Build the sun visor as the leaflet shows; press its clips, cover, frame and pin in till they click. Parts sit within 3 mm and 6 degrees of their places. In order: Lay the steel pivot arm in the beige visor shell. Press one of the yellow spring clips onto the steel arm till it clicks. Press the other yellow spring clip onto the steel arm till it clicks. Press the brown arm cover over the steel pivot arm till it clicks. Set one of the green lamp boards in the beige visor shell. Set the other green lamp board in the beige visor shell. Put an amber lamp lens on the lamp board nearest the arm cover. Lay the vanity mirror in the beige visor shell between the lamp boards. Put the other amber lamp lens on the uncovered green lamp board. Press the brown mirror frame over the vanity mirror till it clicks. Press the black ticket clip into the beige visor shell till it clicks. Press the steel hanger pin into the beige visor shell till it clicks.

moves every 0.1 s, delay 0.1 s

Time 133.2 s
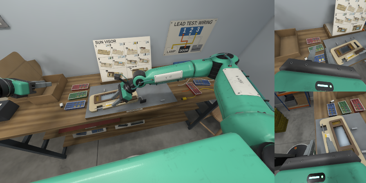C548 R471613330426566484478499597060e602560337 L389583334519559579597500477030e342558206 E488548

R551483502499504501500
R550482502500503501500
R551482502499503502500
R551482501499503502500
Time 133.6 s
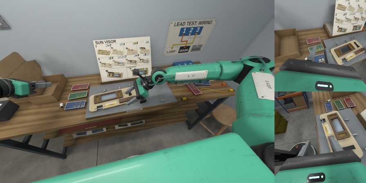C548 R492605331424564487483500599070e625559323 L389583334519559579597500477030e342557206 E488548

R549483501499503501500
R539486501499502501500
R529489501500501501500
R515495500
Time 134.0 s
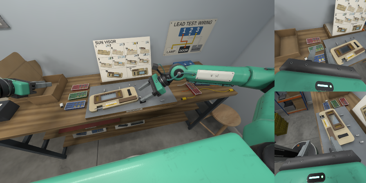C548 R509599332422562490487500599070e640560309 L389583335519559579597500477030e341557206 E488548

R504498500500500500500
hold
hold
hold
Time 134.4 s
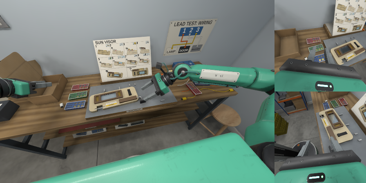C548 R510599332422562490487500599070e641560308 L389583335518559579597500477030e341557206 E488548

hold
hold
hold
hold
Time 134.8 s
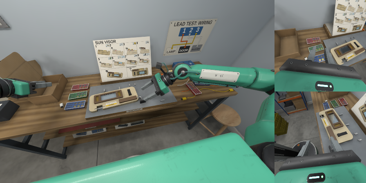C548 R510599332422562490487500599070e641560308 L389583335518559579597500477030e341557206 E488548

hold
hold
hold
hold
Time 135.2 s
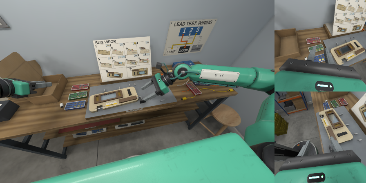C548 R510599332422562490487500599070e641560308 L389583335518559579597500477030e341557206 E488548

done
